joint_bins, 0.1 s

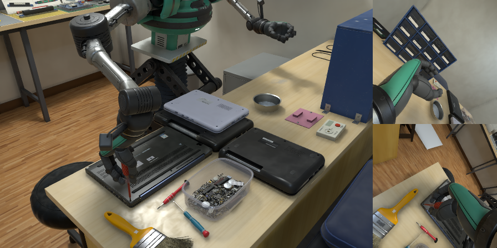R joints 24 80 -19 62 -106 107 -33, 320 -669 87, 20 12 -97, -97 -10 -22, 10, tips 16 33 124, 24 59 125, 6 57 125, -10 44 56, -22 42 50. L joints -66 59 31 138 41 22 95, 363 212 207, 37 -93 -2, -93 -36 -3, 42, tips 15 -18 124, 23 -75 126, 6 -75 125, -10 -40 66, -21 -39 60. Torso joints 228. Base. Camera 764 -1092 584, -47 72 -51, 84 54 -2

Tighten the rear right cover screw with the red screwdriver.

134 124 128 122 126 132 134 2 128 128 128 128 128 128 128 128 128 128 128 128 128 128 128 128 128 128 128 128 128 128 112 128 128 128 128 128 128 128 128 128 128 128 128 128 128 128 128 128 128 128
